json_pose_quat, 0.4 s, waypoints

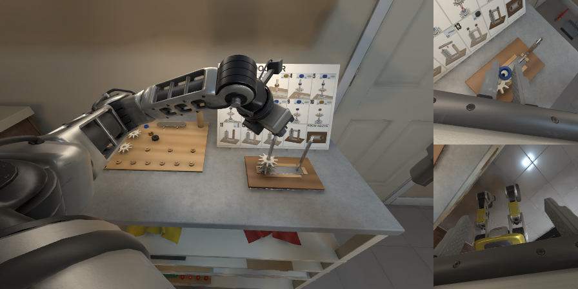R 319 -121 288, 0 0 -100, 0 -100 0, 110. L 482 122 176, 66 -25 -71, -35 -94 0, 20. Base. Head 35 40. Camera 110 49 414, 63 44 -64, 57 -82 0
{"right": {"position": [0.319, -0.121, 0.288], "rotation": [0.000, -1.000, 0.000, 0.000], "gripper": 0.110}, "left": {"position": [0.482, 0.122, 0.176], "rotation": [0.071, 0.909, -0.166, 0.376], "gripper": 0.020}, "base": [0.000, 0.000, 0.000], "head": [0.612, 0.697]}

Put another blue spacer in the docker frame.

{"left": {"position": [0.482, 0.122, 0.136], "gripper": 0.012}}
